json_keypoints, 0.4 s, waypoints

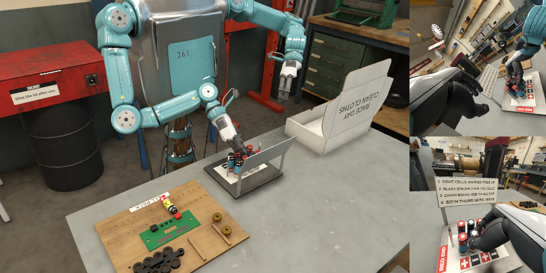R 412 -5 946, 36 45 -82, 78 -62 0, 7, tips 15 32 124, 15 62 125, 7 45 63. L 415 165 1084, 24 -31 -92, -56 73 -39, 30, tips 15 -24 124, 24 -69 125, 6 -69 125. Base. Camera 994 -622 1557, -66 51 -55, 61 79 0
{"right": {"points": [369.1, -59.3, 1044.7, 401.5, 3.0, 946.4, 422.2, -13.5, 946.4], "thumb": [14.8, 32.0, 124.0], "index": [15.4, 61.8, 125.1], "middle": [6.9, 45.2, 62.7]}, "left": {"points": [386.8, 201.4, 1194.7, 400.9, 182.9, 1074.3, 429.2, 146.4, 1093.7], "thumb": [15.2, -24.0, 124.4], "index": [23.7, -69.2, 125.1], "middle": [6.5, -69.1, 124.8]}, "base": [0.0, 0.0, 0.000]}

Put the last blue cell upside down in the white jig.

{"right": {"points": [368.9, -59.4, 1042.3, 402.0, 2.5, 944.2, 421.8, -13.2, 944.2], "thumb": [14.8, 31.0, 124.1], "index": [15.3, 63.1, 125.3], "middle": [6.9, 45.2, 62.6]}, "left": {"points": [385.3, 201.4, 1195.3, 400.1, 182.2, 1075.1, 428.5, 146.0, 1094.8], "thumb": [15.4, -24.4, 123.9], "index": [23.9, -68.8, 125.2], "middle": [6.4, -68.3, 124.9]}, "base": [-0.2, -0.6, 0.000]}
